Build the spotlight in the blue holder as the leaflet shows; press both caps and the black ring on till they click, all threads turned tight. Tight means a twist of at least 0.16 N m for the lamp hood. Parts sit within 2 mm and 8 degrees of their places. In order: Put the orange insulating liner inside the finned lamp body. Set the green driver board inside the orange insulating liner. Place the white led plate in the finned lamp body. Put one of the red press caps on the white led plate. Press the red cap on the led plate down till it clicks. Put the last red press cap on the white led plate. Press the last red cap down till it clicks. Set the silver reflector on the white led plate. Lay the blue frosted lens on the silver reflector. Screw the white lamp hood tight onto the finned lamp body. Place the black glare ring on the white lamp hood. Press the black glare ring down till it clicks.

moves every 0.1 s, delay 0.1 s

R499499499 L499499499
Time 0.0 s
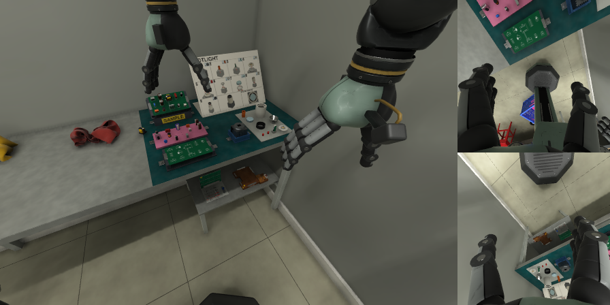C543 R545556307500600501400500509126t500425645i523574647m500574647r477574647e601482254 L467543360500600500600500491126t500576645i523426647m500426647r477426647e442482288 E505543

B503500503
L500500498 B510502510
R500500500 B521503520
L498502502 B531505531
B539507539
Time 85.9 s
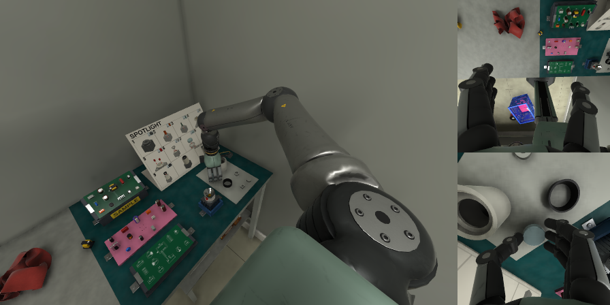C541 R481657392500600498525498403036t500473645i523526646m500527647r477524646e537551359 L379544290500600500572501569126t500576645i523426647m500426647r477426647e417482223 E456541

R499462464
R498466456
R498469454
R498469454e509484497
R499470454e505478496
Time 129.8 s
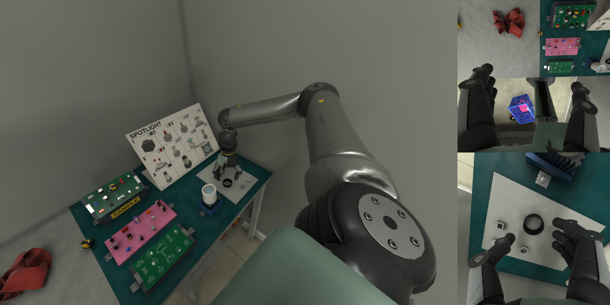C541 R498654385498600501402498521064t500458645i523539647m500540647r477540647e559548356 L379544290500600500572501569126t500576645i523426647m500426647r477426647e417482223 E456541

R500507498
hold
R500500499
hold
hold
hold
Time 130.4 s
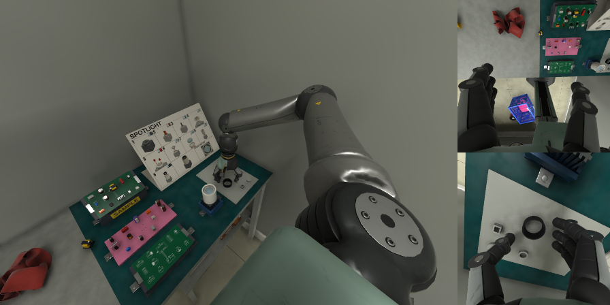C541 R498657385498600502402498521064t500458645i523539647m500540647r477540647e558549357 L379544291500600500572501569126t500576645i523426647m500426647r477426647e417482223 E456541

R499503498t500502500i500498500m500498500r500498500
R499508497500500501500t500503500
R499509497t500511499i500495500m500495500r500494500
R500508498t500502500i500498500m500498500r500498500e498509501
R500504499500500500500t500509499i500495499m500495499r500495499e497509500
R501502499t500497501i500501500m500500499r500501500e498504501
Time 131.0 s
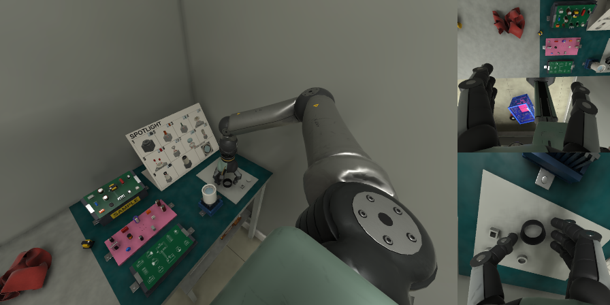C541 R497661385497600502402497521055t500464644i523536647m500537647r477536647e558552357 L379544291500600500572501569126t500576645i523426647m500426647r477426647e417482223 E456541

R500500499t500497500i500501500m500501500r500501500
hold
hold
Rt500499500
Rt500502500i500498500m500498500r500498500
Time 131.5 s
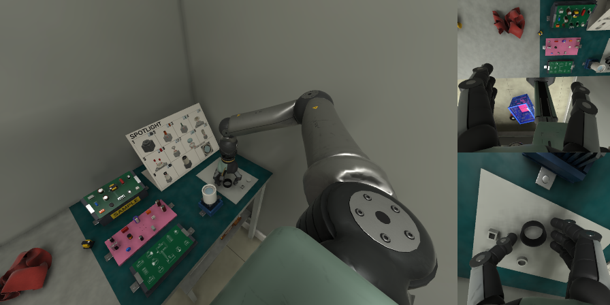C541 R497662385497600501402497521058t500462645i523536647m500537647r477536647e558553357 L379544290500600500572501569126t500576645i523426647m500426647r477426647e416483223 E456541

Rt500505500i500495500m500495500r500495500
hold
Rt500505500i500495500m500495500r500495500
Rt500505500i500495500m500495500r500495500
Rt500505500i500495500m500495500r500495500
Rt500505500i500495500m500495500r500495500
Rt500501500i500495500m500499500r500495500
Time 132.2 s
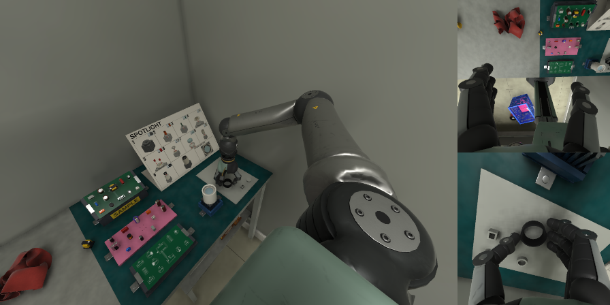C541 R497662385497600501402497521045t500468645i523529647m500530647r477529647e558553357 L379544291500600500572501569126t500576645i523426647m500426647r477426647e416483223 E456541

Rt500499500i500495500r500495500
Ri500495500r500495500
Ri500495500r500495500
Ri500495500r500495500
Ri500495500r500495500
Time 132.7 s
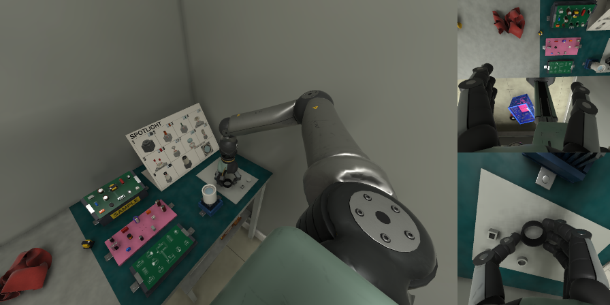C541 R497662385497600501402497521045t500468645i523522647m500530647r477522647e558553357 L379544291500600500572501569126t500576645i523426647m500426647r477426647e416483223 E456541

Ri500495500r500495500
Ri500495500r500495500
Ri500495500r500499500
Ri500499500r500499500
Rt500504499m500498499r500499499
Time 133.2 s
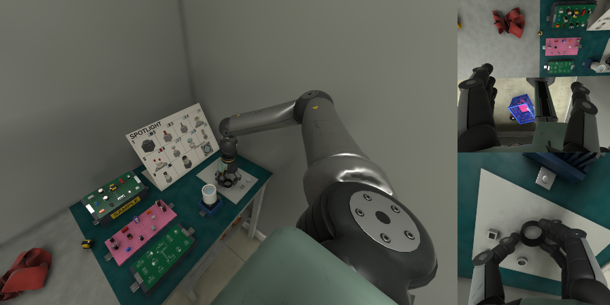C541 R497662385497600501402497521045t500467645i523516647m500530647r477517647e558553357 L379544291500600500572501569126t500576645i523426647m500426647r477426647e416483223 E456541

R500498499
R499491498i500499499
R498481496m500499500
R494472489
R490466482
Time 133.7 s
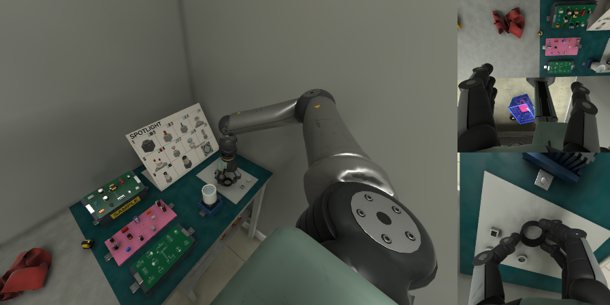C541 R497658384497600501402497521043t500468645i523517647m500529646r477518646e559552356 L379544290500600500572501569126t500576645i523426647m500426647r477426647e416483223 E456541

R485461476
R482458472
R482459472499500499500e490482501
R482458471e486473500 Le501502504
R481458471e484467498
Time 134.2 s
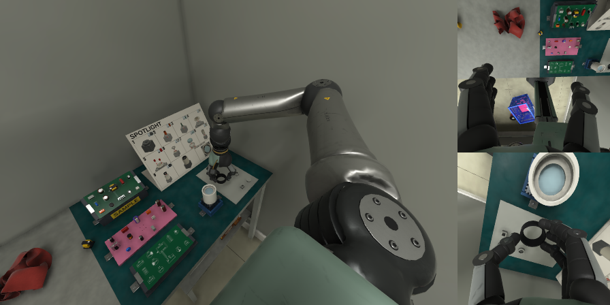C541 R489638372497600501402497521043t500468645i523517647m500529646r477518646e559545356 L379544290500600500572501569126t500576645i523426647m500426647r477426647e416483223 E456541

R482461471e484470497
R483472471e483478498
R484488472e481485499
R489507482499500500500e484496501
R495522492e488506503
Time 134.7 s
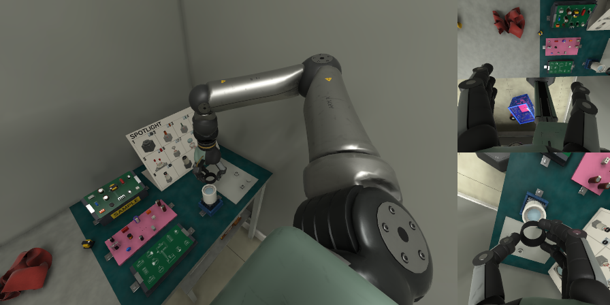C541 R479622358498600501402497521043t500468645i523517647m500529646r477518646e551531355 L379544291500600500572501569126t500576645i523426647m500426647r477426647e416483224 E456541

R499524498
R501518499
R501511499
R500505498
R500501498500500500500
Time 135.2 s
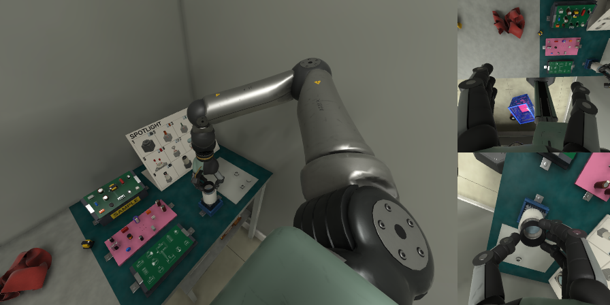C541 R478632356498600500402498521043t500468645i523517647m500529646r477518646e548534356 L379544291500600500572501569126t500576645i523426647m500426647r477426647e417482223 E456541

hold
hold
hold
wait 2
R501500499
R501502499501500501500
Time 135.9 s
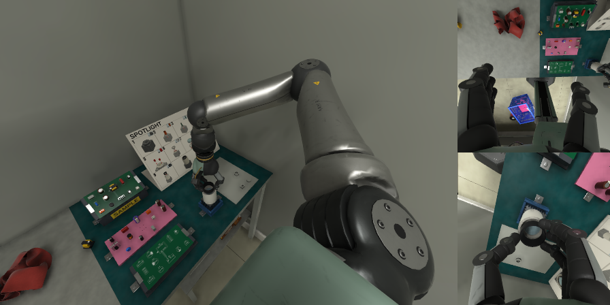C541 R478632356498600500402498521043t500468645i523517647m500529646r477518646e548534356 L379544291500600500572501569126t500576645i523426647m500426647r477426647e417482223 E456541

R501502499
R501502498501500501500
R500503498
R500503499
R500503499
